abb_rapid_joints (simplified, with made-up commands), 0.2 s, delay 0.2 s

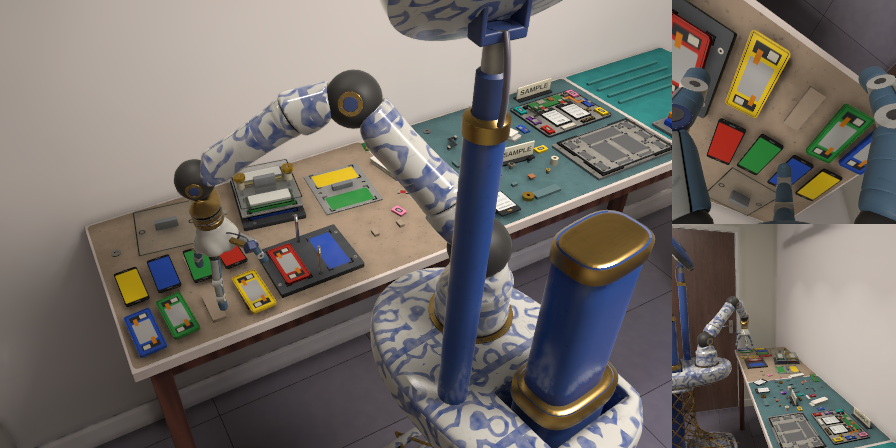R joints -24 40 31 89 -25 63 -22, 420 337 102, -2 -10 -99, 9 99 -11, 142, tips 0 -80 147, 70 40 147, -70 40 146. Torso joints 551. Base. Camera -534 664 1046, 65 -40 -64, -56 -83 -4
MoveAbsJ [-24.0,40.1,30.8,88.9,-25.3,63.1,-22.0], v10, fine, tool0;
g_MoveTo 142.1;
Set_thumb [0.0,-79.6,147.0];
Set_index [70.1,40.2,146.6];
Set_middle [-69.9,40.5,146.4];
Set_torso [550.5];
Set_base [0.0,0.0,0.0];

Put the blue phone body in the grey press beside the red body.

MoveAbsJ [-38.1,50.9,29.2,69.5,-27.3,74.6,-16.7], v400, fine, tool0;
Set_thumb [0.0,-81.6,147.0];
Set_index [71.2,40.6,146.8];
Set_middle [-71.0,41.0,146.6];
